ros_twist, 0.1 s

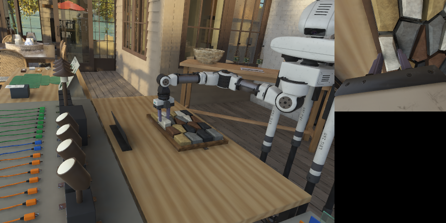R 729 -386 60, -9 0 -100, -99 -9 9, 41. Base. Camera 1261 737 564, -41 -84 -35, -91 41 8

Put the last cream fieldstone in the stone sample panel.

twist: {linear: {x: 0.005, y: -0.003, z: -0.032}, angular: {x: 0.00, y: 0.00, z: 0.00}}
gripper: {position: 0.030}
cmd_vel: {linear: {x: 0.000, y: 0.000}, angular: {z: 0.00}}
